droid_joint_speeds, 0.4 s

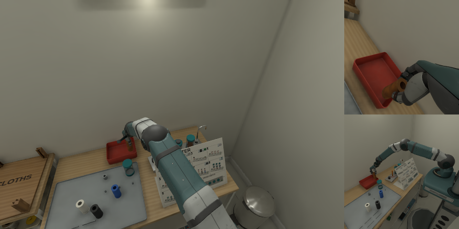R joints -15 69 60 16 -1, 769 203 147, -3 -1 -100, 96 26 -3, 30, tips 15 25 124, 21 70 125, 4 69 125. Torso joints 756. Base. Camera 21 146 940, 74 -25 -62, -32 -95 0

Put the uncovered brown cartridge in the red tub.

[0.00, 0.25, -0.14, -0.13, -0.01, 0.84, -0.003, -0.010, 0.003, 0.001, 0.003, 0.001, 0.000, 0.000, 0.000, 0.000, 0.000, 0.000, 0.000]
